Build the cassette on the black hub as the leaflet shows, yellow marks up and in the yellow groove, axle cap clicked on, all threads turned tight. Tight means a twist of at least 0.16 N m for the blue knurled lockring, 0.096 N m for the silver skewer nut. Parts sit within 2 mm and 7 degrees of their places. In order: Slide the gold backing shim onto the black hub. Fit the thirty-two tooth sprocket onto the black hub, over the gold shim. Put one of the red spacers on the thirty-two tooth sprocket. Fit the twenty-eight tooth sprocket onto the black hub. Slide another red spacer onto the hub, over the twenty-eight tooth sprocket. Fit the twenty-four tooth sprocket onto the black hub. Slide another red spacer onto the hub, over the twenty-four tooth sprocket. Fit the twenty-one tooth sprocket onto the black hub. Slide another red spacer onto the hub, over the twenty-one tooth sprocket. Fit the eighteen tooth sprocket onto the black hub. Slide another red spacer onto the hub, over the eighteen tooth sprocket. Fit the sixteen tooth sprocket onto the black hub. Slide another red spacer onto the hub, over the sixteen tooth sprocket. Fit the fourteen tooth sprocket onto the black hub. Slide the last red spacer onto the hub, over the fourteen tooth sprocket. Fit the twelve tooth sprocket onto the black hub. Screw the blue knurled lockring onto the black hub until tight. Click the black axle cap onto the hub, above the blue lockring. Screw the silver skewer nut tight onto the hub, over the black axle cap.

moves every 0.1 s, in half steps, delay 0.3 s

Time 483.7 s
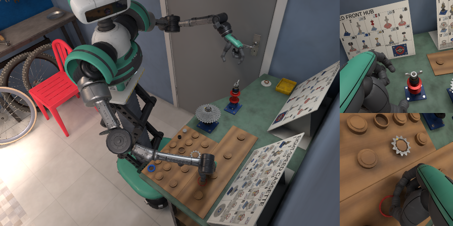C548 R512745368494596474516526595000t518538606i520551608m506544565r490541558l478541553e437671372 L562683494480591462412500547040t515491617i515415618m506457575r491460566l479461560e488665576

Rt499491500i498513500m500499506r500500504l500500503
Rt500493500m500500506r500499503l500500503
R500498500t500497500m500500506r500500502l501498503
Rr500500502l501498503
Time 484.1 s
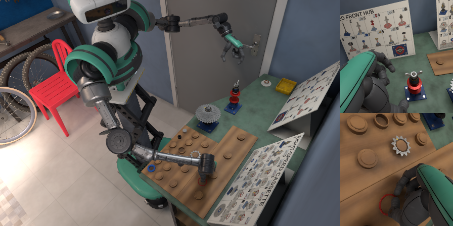C548 R512745368494596474516526595001t518534606i520556608m506544566r490541559l478541554e437671372 L562683494480591462412500547040t515491617i515415618m506457575r491460566l479461560e488665576

Rm500500503r500500502l501499503
Rr500500502l500500502
Rr500500502
Rr500500502l500500501
hold
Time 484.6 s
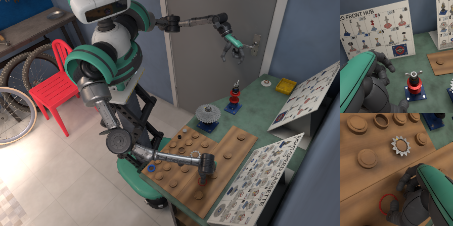C548 R512745368494596474516526595010t518529606i518565608m506544574r490541563l479539558e437671372 L562683494480591462412500547040t515491617i515415618m506457575r491460566l479461560e488665576

R500498500502500500500t499497500i499503500
R500490498508500499500t499492501i499508500r500499501
R498482498517500497500t498488502i498513500
R499474496525500494500i498511501
R497468493532500493500t499492501
R499472494528500492500
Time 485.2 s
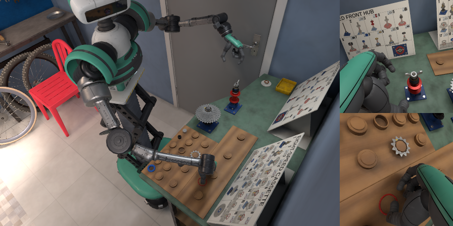C548 R512744368494597477516524596015t517526606i517568608m506544574r490541566l478539560e437671372 L562683494480591462412500547040t515491617i515415618m506457575r491460566l479461560e488665576

R498480498519500495500
hold
R500496500
R500498500500500500500
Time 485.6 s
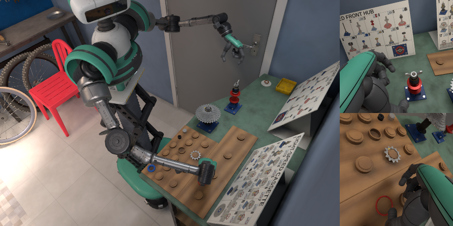C548 R512739367499600496517504598031t516515608i516579609m506544574r490540566l478539560e437670372 L562683494480591462412500547040t515491617i515415618m506457575r491460566l479461560e488665576

hold
R500500500500502500500
R500498498500508500500
R500496498500518500500
R498496498500528500500
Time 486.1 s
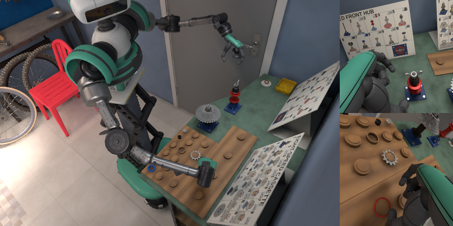C548 R512738368500600500517500599032t516514608i516579609m506544574r490540566l478539560e437670372 L562683494480591462412500547040t515491617i515415618m506457575r491460566l479461560e488665576

R497498495500534500500e460500483
R497498493502538500500
R497500491502540500500
R498500489500540498500
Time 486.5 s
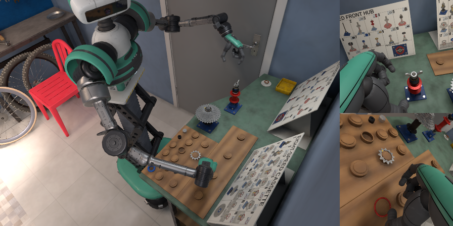C548 R512737367500600499528501596032t516514608i516579609m506544574r490540566l478539560e434670370 L562683494480591462412500547040t515491617i515415618m506457575r491460566l479461560e488665576

R498500489500540498500
R497500491500540500500
R497502493500540500500
R497502493500540500500
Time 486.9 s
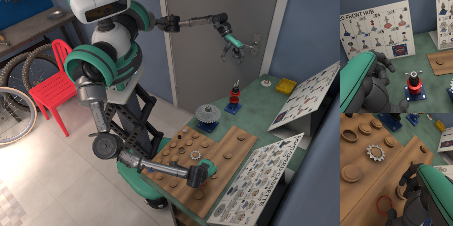C548 R512737365500600500553500585032t516514608i516579609m506544574r490540566l478539560e425671367 L562683494480591462412500547040t515491617i515415618m506457575r491460566l479461560e488665576

R497504493500538498500
R499504496500538498500
R499506496500540500500e471486489
R498506498500540500500
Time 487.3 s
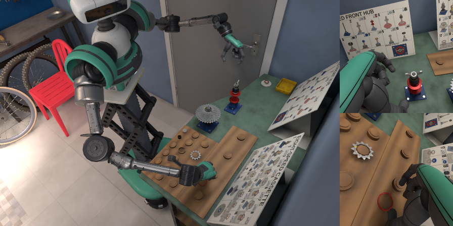C548 R511737364499600500575501566032t516514608i516579609m506544574r490540566l478539560e417670365 L562683494480591462412500547040t515491617i515415618m506457575r491460566l479461560e488665576

R498506500500540500500
R500508502500538500500
R500508500500538500500
R500510500500538500500
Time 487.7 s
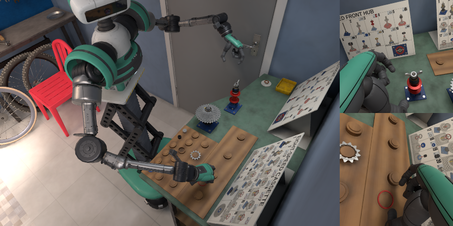C548 R511739363500600500591500542032t516514608i516579609m506544574r490540566l478539560e411668363 L562683494480591462412500547040t515491617i515415618m506457575r491460566l479461560e488665576

R500508500500536498500
R500506502500528498500
R500502500500520500500
R502502500500510500500
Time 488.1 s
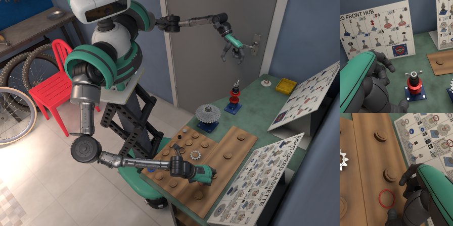C548 R511740363499600500599501516032t516514608i516579609m506544574r490540566l478539560e408667363 L562683494480591462412500547040t515491617i515415618m506457575r491460566l479461560e488665576

hold
hold
hold
R500516502
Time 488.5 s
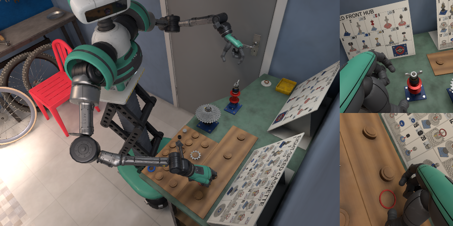C548 R511741363500600500600500501032t516514608i516579609m506544574r490540566l478539560e407668363 L562683494480591462412500547040t515491617i515415618m506457575r491460566l479461560e488665576

R501530504
R501530506
R502520502
R500514500
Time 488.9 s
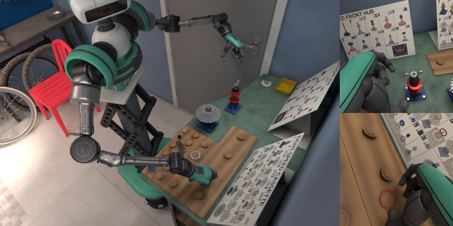C548 R511743363500600500600500501032t516514608i516579609m506544574r490540566l478539560e407668363 L562683494480591462412500547040t515491617i515415618m506457575r491460566l479461560e488665576

R500512500
R500508500
hold
hold
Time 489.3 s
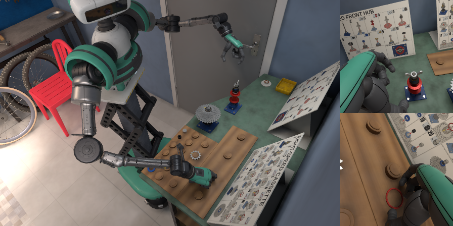C548 R511748364500600500600500501032t516514608i516579609m506544574r490540566l478539560e408671365 L562683494480591462412500547040t515491617i515415618m506457575r491460566l479461560e488665576

hold
Rt501506499i501495499
Rt502512499i502489499
hold
Rt501508499
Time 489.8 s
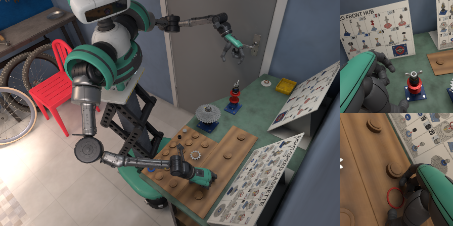C548 R511748364500600500600500501032t516514608i516579609m506544574r490540566l478539560e409671365 L562683494480591462412500547040t515491617i515415618m506457575r491460566l479461560e488665576

Rt500499499i500498499
Rt499501498i500496498m500500497r500501498l501500498
Rr500500497
Rt500504499i501495499m500500497r500500497l501500497
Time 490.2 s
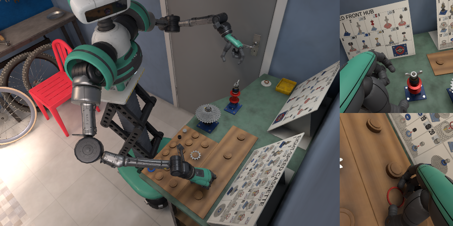C548 R511749364500600500600500501022t517521608i517572608m506544574r490540566l478539560e409671365 L562683494480591462412500547040t515491617i515415618m506457575r491460566l479461560e488665576

Rm500500497r500500497
Rm500500497r500500497l500500497
Rt500504498m500500497r500500497
R500496500
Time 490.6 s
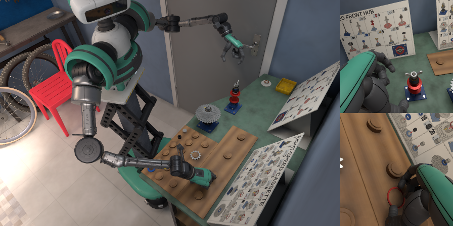C548 R511749364500600500600500501023t516520607i517571608m506544571r490540563l479539557e409671365 L562683494480591462412500547040t515491617i515415618m506457575r491460566l479461560e488665576

R500488500m500500497r500501498l500501498
R500482500
R500480500
R500484500m500501498r500501498l500501499
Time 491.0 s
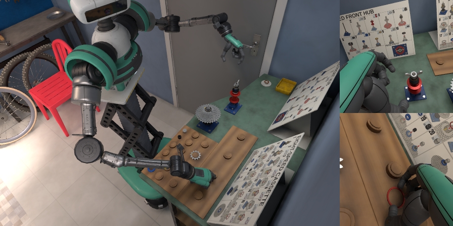C548 R511749364500600500600500501022t517520607i517572608m506544568r490540560l479539555e409671365 L562683494480591462412500547040t515491617i515415618m506457575r491460566l479461560e488665576

hold
hold
hold
R500490500
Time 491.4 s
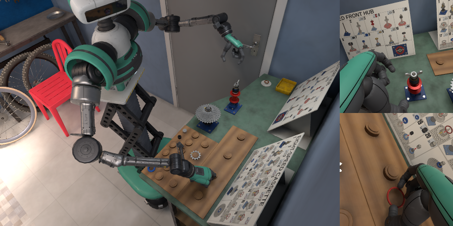C548 R511745364500600500600500501023t517521607i517572608m506544565r490541558l478541553e408670364 L562683494480591462412500547040t515491617i515415618m506457575r491460566l479461560e488665576

R500480500
R500462498500496500500
R500444502500492500500
R500420510500488500500
R504408525502484500500
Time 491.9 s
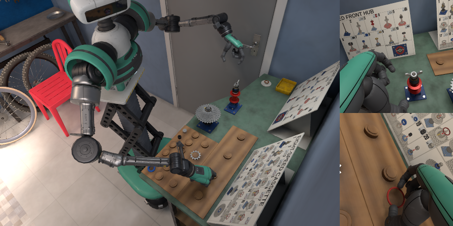C548 R512743364500600500600500501023t517521607i517572608m506545564r490541557l478541552e407669364 L562683494480591462412500547040t515491617i515415618m506457575r491460566l479461560e488665576

R511416553502480500500
R517434582504478501500
R518448600504478501500
R519456605502480500500
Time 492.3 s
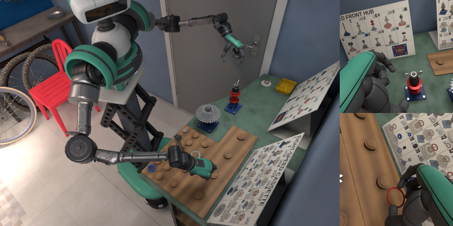C548 R512728366500600500600500509023t517521607i517572608m506545564r490541557l478541552e406662360 L562683494480591462412500547040t515491617i515415618m506457575r491460566l479461560e488665576

R519458605502480500500
R519458605502480498500
R519458605502482498500e548518516
R519460607502482500500
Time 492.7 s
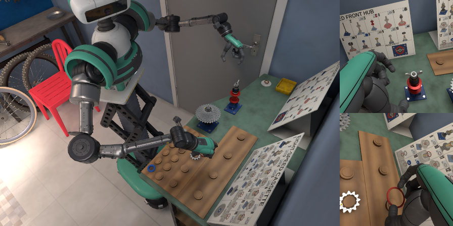C548 R515718382500600502598500522023t517521607i517572608m506545564r490541557l478541552e410663361 L562683494480591462412500547040t515491617i515415618m506457575r491460566l479461560e488665576

R521460607502480500500
R521464607502478498500
R520470609502480498500
R518478609502482498500
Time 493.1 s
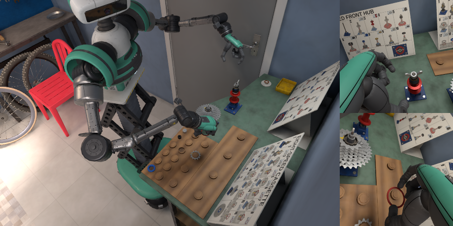C548 R519708406500600503593499536023t517521607i517572608m506545564r490541557l478541552e420667364 L562683494480591462412500547040t515491617i515415618m506457575r491460566l479461560e488665576

R518488609502482498500
R517500602502482500500
R513518579502484500500
R509534554502486498500
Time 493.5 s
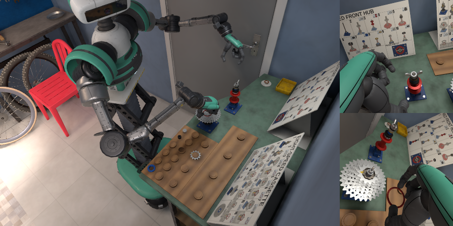C548 R524702429500600504587498549023t517521607i517572608m506545564r490541557l478541552e433673372 L562683494480591462412500547040t515491617i515415618m506457575r491460566l479461560e488665576

R504546527502488498500
R500550512500490498500
R500550502500492498500
R500542500500494500500
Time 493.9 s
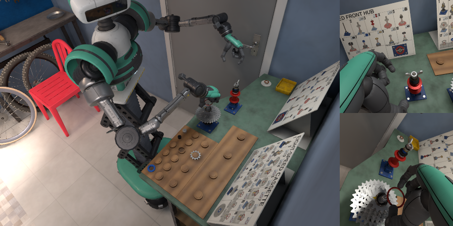C548 R527705444499600505581498558023t517521607i517572608m506545564r490541557l478541552e442676380 L562683494480591462412500547040t515491617i515415618m506457575r491460566l479461560e488665576

R500524500502496500500t500503499i500494497r500501500
hold
hold
hold
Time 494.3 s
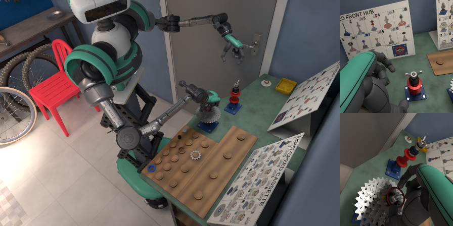C548 R527716447500600505577497564023t517521607i517572608m506545564r490541557l478541552e441679382 L562683494480591462412500547040t515491617i515415618m506457575r491460566l479461560e488665576

hold
R500504500499500504500
R500510498499500506500
R500510498499500506500
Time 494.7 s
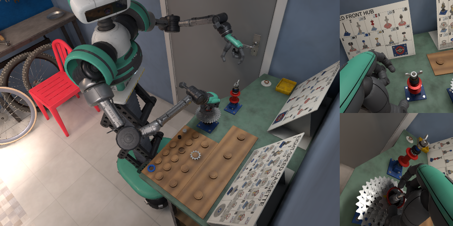C548 R527717447499600506576496565023t517520607i517572608m506545564r490542558l478541552e441679382 L562683494480591462412500547040t515491617i515415618m506457575r491460566l479461560e488665576

R498506500
R500504500
hold
R500502500
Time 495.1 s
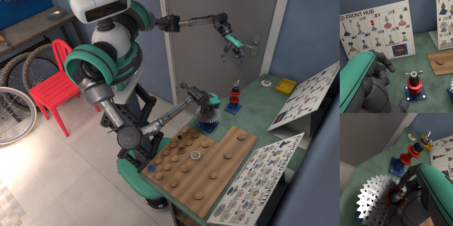C548 R527718447496600506576499565023t517520607i517572608m506545564r490542558l478541552e441679383 L562683494480591462412500547040t515491617i515415618m506457575r491460566l479461560e488665576

R500502500
R500504500
R500504500
R500504500
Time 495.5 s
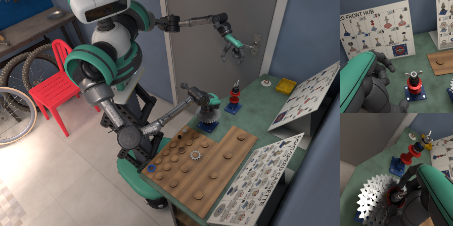C548 R527719447496600506576499565023t517520607i517572608m506545564r490542558l478541552e442679383 L562683494480591462412500547040t515491617i515415618m506457575r491460566l479461560e488665576

hold
hold
hold
Rt500502499i500497499
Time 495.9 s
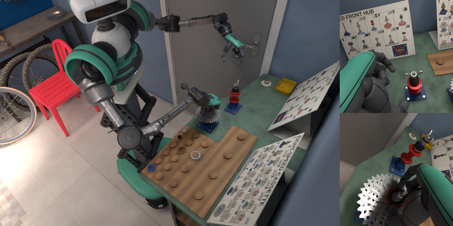C548 R527720447496600505576500565023t517520607i517572608m506545564r490542558l478541552e442680383 L562683494480591462412500547040t515491617i515415618m506457575r491460566l479461560e488665576

Rt500500499i500499500
Rt500499500i500501500
Rt500498500i500502500
Rt500497501i500503500
Rt499494502i499507501m500499504r500500502l500500502
Rt499496501m500500506r500500504
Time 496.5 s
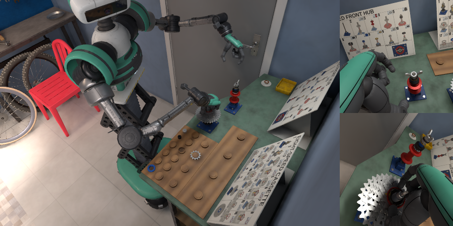C548 R527720447496600506576500565024t517520607i517572608m506545564r490542558l478541552e441680383 L562683494480591462412500547040t515491617i515415618m506457575r491460566l479461560e488665576

Rt498498501m500500506r500499503l501498504
Rt498499500m500500506r500499502l500499503
Rm500499504r500500502l500500503
Rt500499500m500499503r500500502l500500502
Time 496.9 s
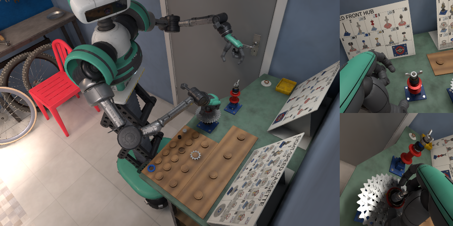C548 R527720447496600505576499565032t516515608i516579609m506544569r490542560l478541554e442680383 L562683494480591462412500547040t515491617i515415618m506457575r491460566l479461560e488665576

hold
Rr500500502
Rm500500501l500500501
Rr500500502
R500490500t499493508i499505508
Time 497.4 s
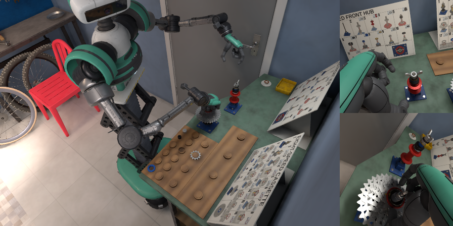C548 R527720447496600505576500565032t515515608i516579609m506543573r490541563l478540558e442680383 L562683494480591462412500547040t515491617i515415618m506457575r491460566l479461560e488665576

R500470500t499488514i499511516r500499501l501499501
R500450500t500484515i500512515
R500434500t500483508i501514507r500499501
R500434500t503485502i501511501
R500446500t500491499i500511498
